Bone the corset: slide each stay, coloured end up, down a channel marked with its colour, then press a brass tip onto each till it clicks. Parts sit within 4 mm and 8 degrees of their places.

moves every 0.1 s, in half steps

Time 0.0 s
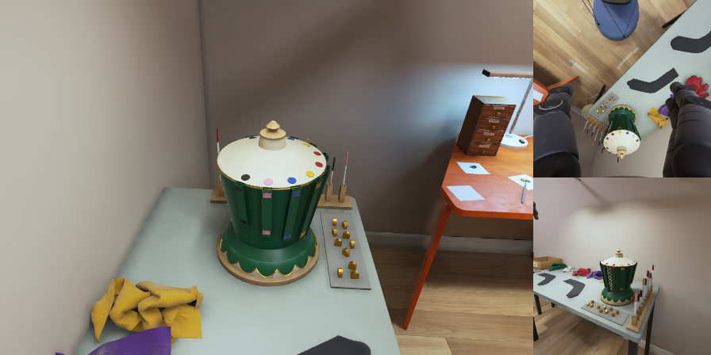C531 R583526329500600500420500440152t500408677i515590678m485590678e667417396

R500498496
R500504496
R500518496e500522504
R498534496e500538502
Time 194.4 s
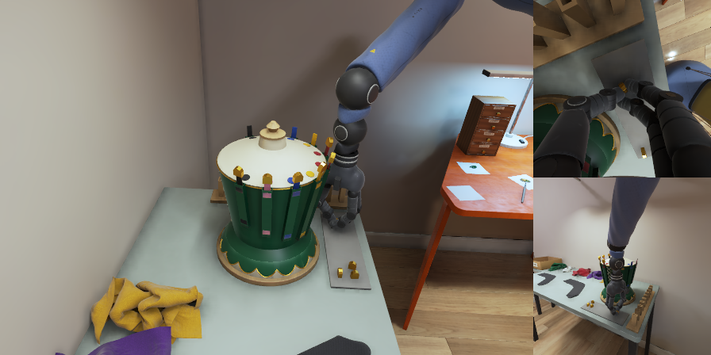C531 R549648441500600500589500455000t500493674i515512678m485501674e621499492

R502480498t500530480i500467482m500481489e502488498
R500462498e508474498
R500440500500498500500e516462499
R504422502e528452501
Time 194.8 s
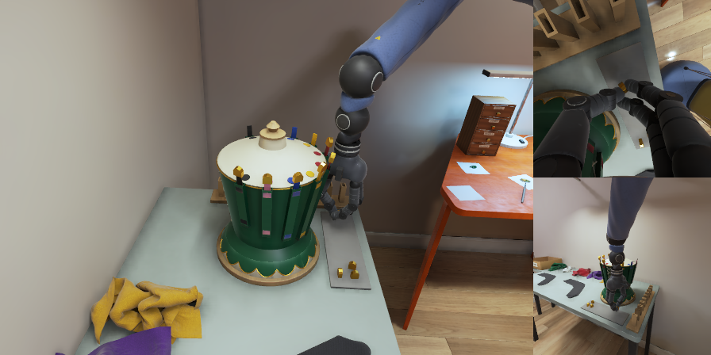C531 R550639441500600500590500456000t500493674i515512678m485501674e623494491

R508398508500492498500e538436502
R509382512500488498500e544426498
R505374512500484498500e546422494
R500374508500482498500e541424488
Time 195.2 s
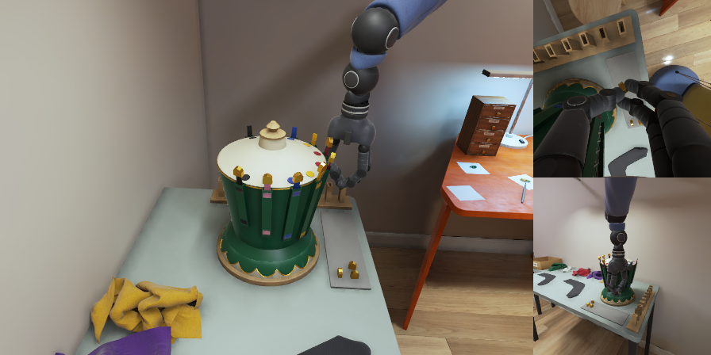C531 R551616444500600500593500464000t500493674i515512678m485501674e632478491

R490372504500480498500e531426481
R480374497500480498500e519426475
R472376493500480496500e508430468
R465378488500482498500e500434464
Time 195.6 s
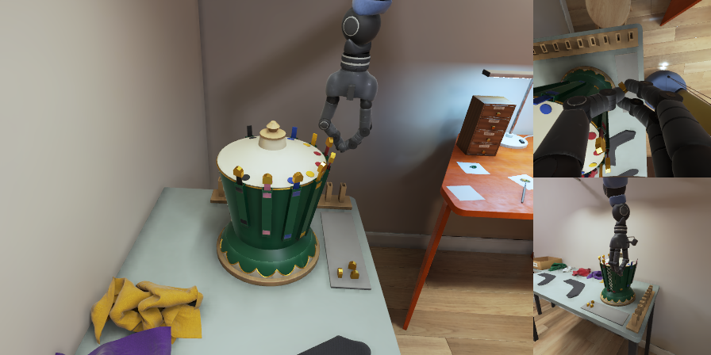C531 R547590444501600500598499478000t500493674i515512678m485501674e637462486

R459386482500482498500t500530481i500466481e490440459
R451400478500482498500e478446457
R447426473500486498500
R443452469500490498500
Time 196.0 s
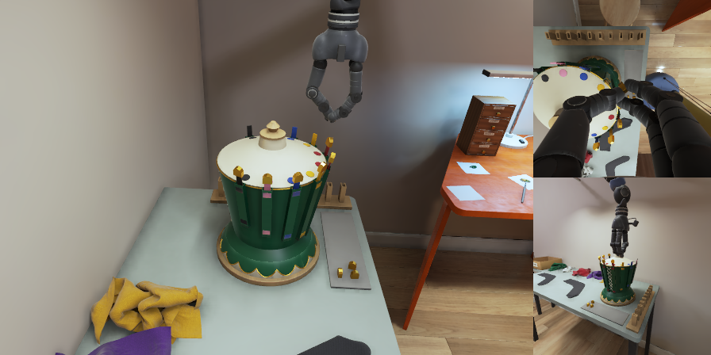C531 R536571439502600500599498489000t500493674i515512678m485501674e633450477

R447486469
R455508474500498500500
R475520481
R490520490
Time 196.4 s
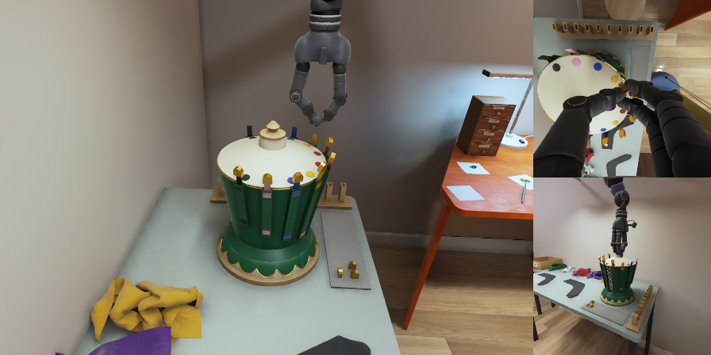C531 R528573435503600500600497491000t500493674i515512678m485501674e624451472

hold
Rt500529482i500466480
R500498496
hold
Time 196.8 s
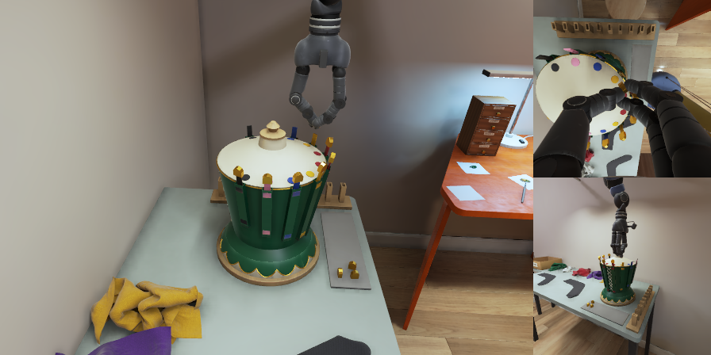C531 R528574435502600500600498491000t500493674i515512678m485501674e623452472

hold
hold
hold
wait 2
R500496496500498500500
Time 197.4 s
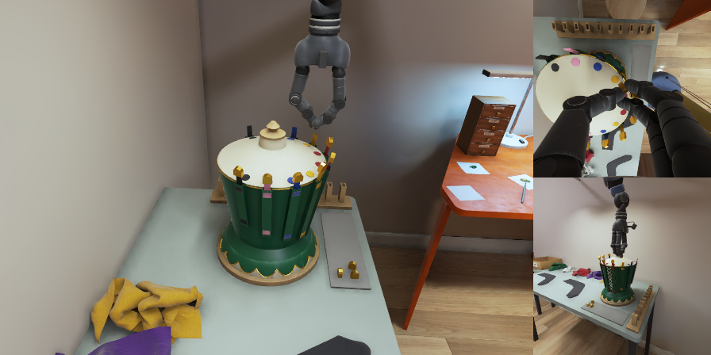C531 R528574435502600500600498491000t500493674i515512678m485501674e623452472

hold
R502500500
R506508510502498500500
R507516516502494500500
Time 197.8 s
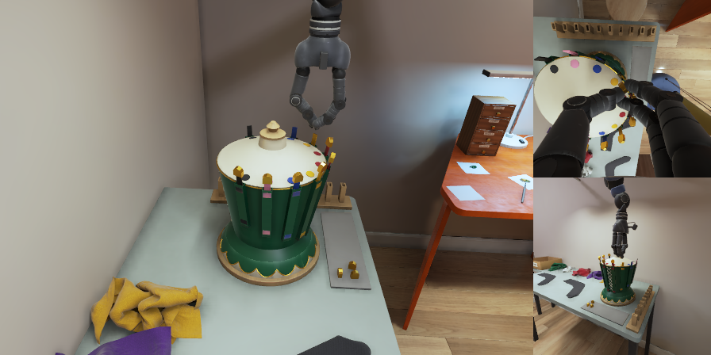C531 R529576437502600501600498492000t500493674i515512678m485501674e624452473

R505520514502494500500e500508506
R504520508502496500500t500529483i500465479
R500514500
R500512496
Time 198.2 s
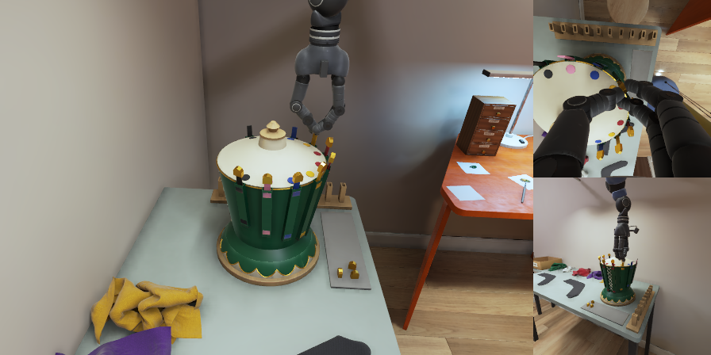C531 R529580439502600501600498495000t500493675i515512678m485501674e623453474

R498508496
R500508496
R500506496
R500506496
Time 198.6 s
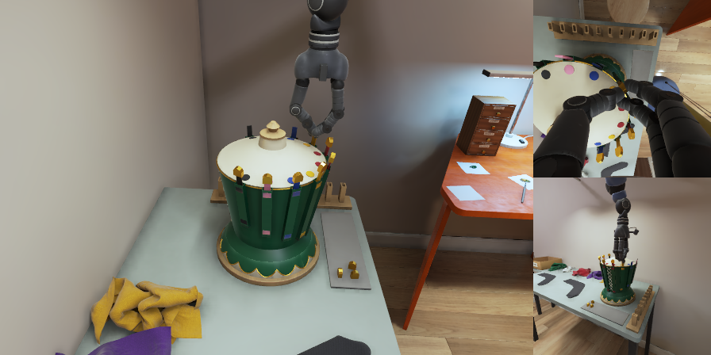C531 R529581439502600502600498495000t500493675i515512678m485501674e622455474

hold
R500504496
hold
hold
R500508496
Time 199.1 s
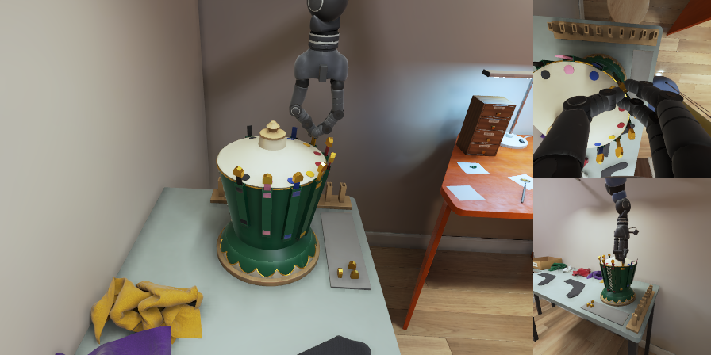C531 R529581438502600502600498495000t500493675i515512678m485501674e622455474

R500512494
R500514494
R498512494
R498510496
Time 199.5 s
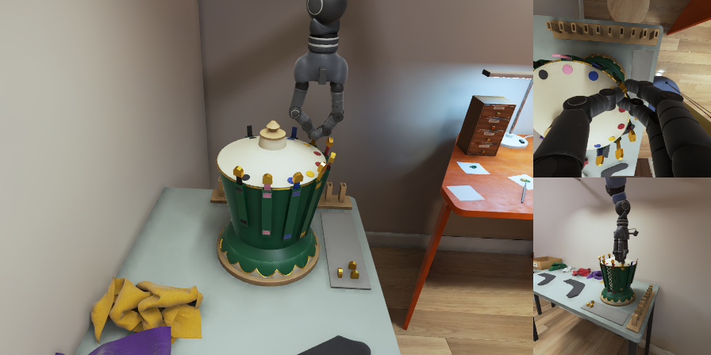C531 R529583438502600502600498495000t500493675i515512678m485501674e621456474

R500510496
hold
hold
R502504498498482506500t500522488i500472485m500486492
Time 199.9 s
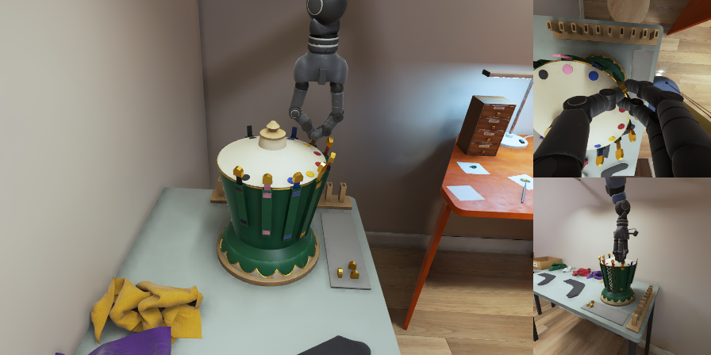C531 R529583438502600502600498496000t500493675i515512677m485501674e621456474

R506498498498468510500t500508497i500490496m500495498
R508496498498472508500t500499500i500501500m500501500
R506494496500484504500t500498500i500502500m500502500
R504480498t500498499i500503499m500503499e512488499
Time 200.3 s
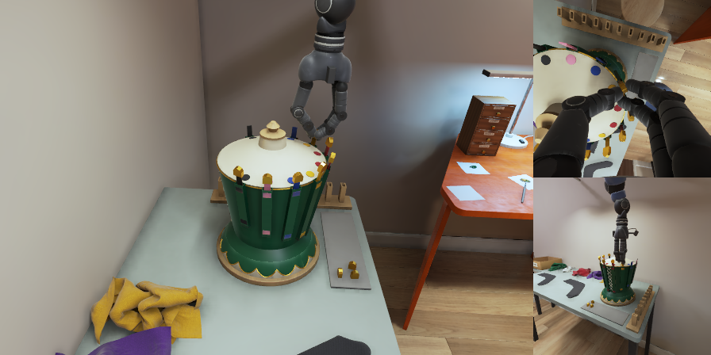C531 R530582438497600501599503513000t500490675i515515678m485503674e626455476

R506462498t500497500i500503500m500504500
R516446495500504500500t500494501i500504500m500509502
R529444489500512500500t500494501m500510503
R549458476498530500500t500495501i500501500m500509503
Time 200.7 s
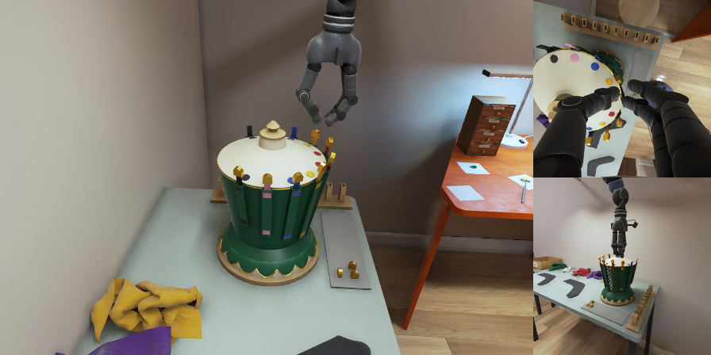C531 R534572437497600501600503507008t500484676i515519678m485511676e632450476

R566480461498550500500t500497501i500499500m500506502e539498518
R564502453498568498500m500504501e527510519
R552518452498578498500e509522518
R538536454496582498500t500499500m500502501e495534520
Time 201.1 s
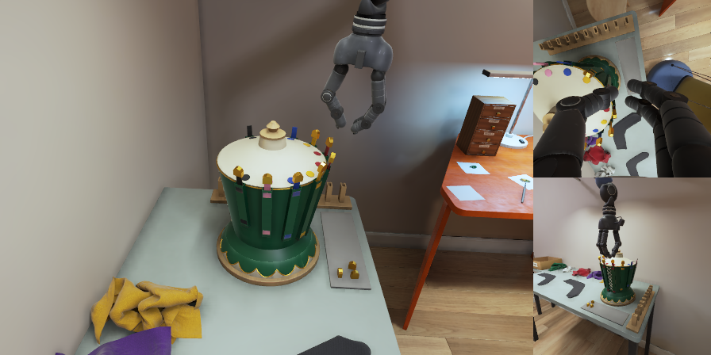C531 R547574429497600501591503458012t500482677i515517678m485516677e638451479

R528544457496584498500e487538519
R522552459496586498500e477544519
R518556459496588500500e473548517
R516558459498588500500e469548515
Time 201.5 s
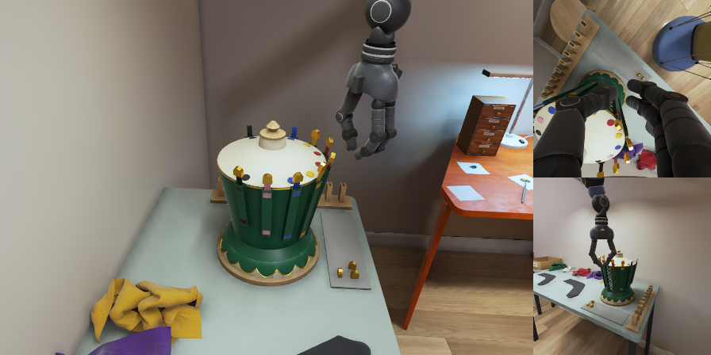C531 R551585421498600501549502413013t500482677i515517678m485517678e633459482

R512560461498588500500e465554512
R508560462498588500500e463554510
R506562464496590498500e463556510
R506562464496590498500e462554506
